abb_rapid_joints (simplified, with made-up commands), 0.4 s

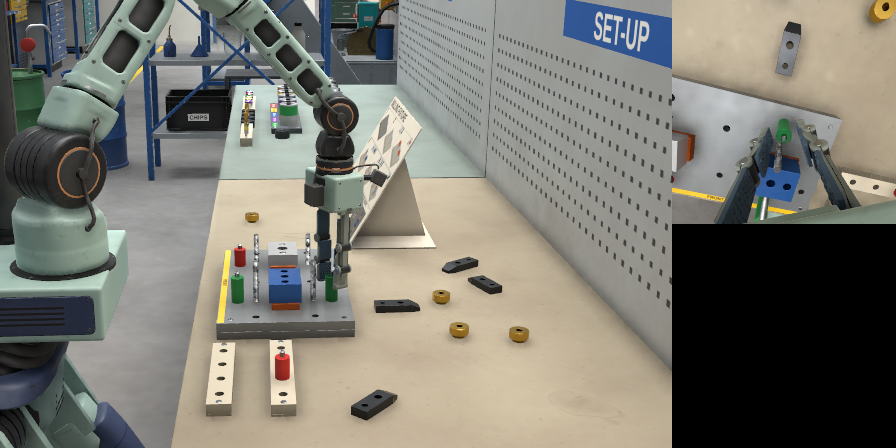R joints -47 34 -26 110 22 42 -21, 444 202 82, -1 0 -100, 48 -87 0, 38. Torso joints 348. Base. Camera 312 -1302 630, 9 95 -29, 100 -9 1
MoveAbsJ [-46.8,33.9,-26.1,109.7,21.6,41.9,-20.9], v10, fine, tool0;
g_MoveTo 38.0;
Set_torso [347.7];
Set_base [0.0,0.0,0.0];

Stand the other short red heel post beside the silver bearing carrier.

MoveAbsJ [-48.5,27.0,-28.8,109.3,17.1,48.5,-18.2], v150, fine, tool0;
g_MoveTo 42.1;
Set_base [-0.1,0.2,0.0];
